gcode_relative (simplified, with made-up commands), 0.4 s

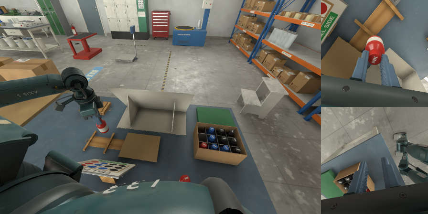R 331 -350 325, 0 0 -100, -100 0 0, 27. L 321 421 188, 6 5 -100, 72 69 8, 23. Base. Head 23 43. Camera 106 32 588, 67 28 -68, 39 -92 0

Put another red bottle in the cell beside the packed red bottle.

T2 G91 G1 X30.2 Y-106.3 Z18.8 A-1.3 B1.7 C-6.2 S16.8
